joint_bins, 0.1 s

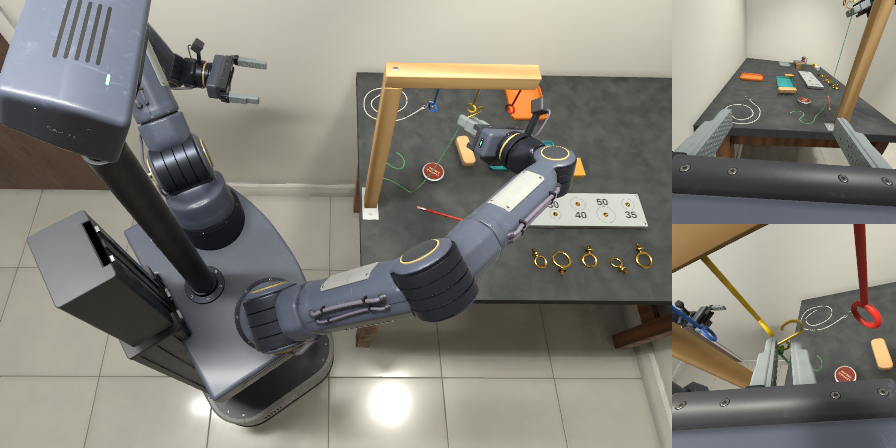R joints 14 35 20 69 34 71 112, 583 -97 365, 12 89 -43, 88 -30 -36, 13. L joints 79 26 9 118 64 84 22, 341 374 196, 77 -64 -7, -63 -77 3, 110. Torso joints 520. Base. Camera 14 -424 1103, 26 35 -90, 82 -56 2

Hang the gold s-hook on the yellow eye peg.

128 126 128 129 128 128 129 0 128 128 128 128 128 128 128 255 128 128 128 128
